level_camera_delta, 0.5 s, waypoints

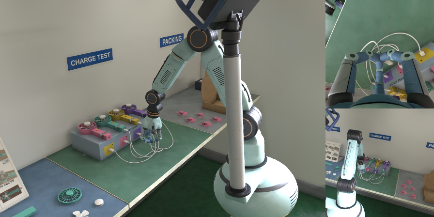R -69 687 1219, -13 99 6, -91 -14 39, 0, tips 0 -6 132, 7 4 133, -5 3 133. Base. Camera 796, 0 38 92, 100 1 0

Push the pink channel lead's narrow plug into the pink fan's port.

R389496487499499500509t500512491i481490483m518490483
